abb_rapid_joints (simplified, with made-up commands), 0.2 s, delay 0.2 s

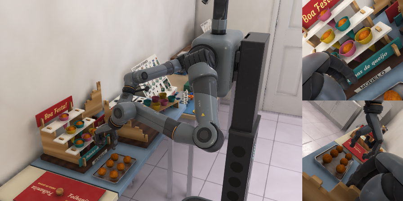R joints 47 25 -64 98 76 -49 -32, 444 160 124, -2 21 -98, -13 97 21, 21, tips 17 28 124, 25 66 125, 6 66 125, -14 66 121. L joints -29 41 3 131 27 -60 19, 410 378 112, -1 0 -100, -100 -3 1, 46, tips 16 -15 124, 26 -78 125, 6 -78 124, -13 -40 67. Torso joints 742. Base. Camera -256 1287 837, 40 -81 -42, -90 -44 -1
T_ROB_R: MoveAbsJ [47.3,24.7,-64.1,98.4,76.0,-48.9,-31.6], v10, fine, tool0;
T_ROB_R: g_MoveTo 21.2;
T_ROB_R: Set_thumb [17.0,28.0,123.7];
T_ROB_R: Set_index [25.2,65.6,125.1];
T_ROB_R: Set_middle [5.6,65.7,124.6];
T_ROB_R: Set_ring [-14.3,66.3,121.4];
T_ROB_L: MoveAbsJ [-29.2,40.6,2.8,130.6,27.4,-60.2,19.4], v10, fine, tool0;
T_ROB_L: g_MoveTo 45.9;
T_ROB_L: Set_thumb [16.5,-15.4,123.6];
T_ROB_L: Set_index [26.4,-77.8,124.7];
T_ROB_L: Set_middle [5.6,-77.7,124.3];
T_ROB_L: Set_ring [-13.1,-40.2,66.5];
Set_torso [741.6];
Set_base [0.0,0.0,0.0];

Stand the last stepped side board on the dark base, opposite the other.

T_ROB_R: MoveAbsJ [49.8,26.9,-62.9,103.3,75.0,-50.2,-25.1], v150, fine, tool0;
T_ROB_R: g_MoveTo 19.7;
T_ROB_R: Set_thumb [17.0,29.0,123.7];
T_ROB_R: Set_index [25.2,64.6,125.1];
T_ROB_R: Set_middle [5.6,64.8,124.6];
T_ROB_R: Set_ring [-14.6,65.9,121.4];
T_ROB_L: MoveAbsJ [-29.2,40.6,2.8,130.6,27.4,-60.1,19.4], v10, fine, tool0;
T_ROB_L: g_MoveTo 46.2;
T_ROB_L: Set_thumb [16.4,-15.3,124.0];
T_ROB_L: Set_index [26.1,-78.1,125.2];
T_ROB_L: Set_middle [5.6,-78.0,124.4];
T_ROB_L: Set_ring [-13.2,-39.7,66.6];
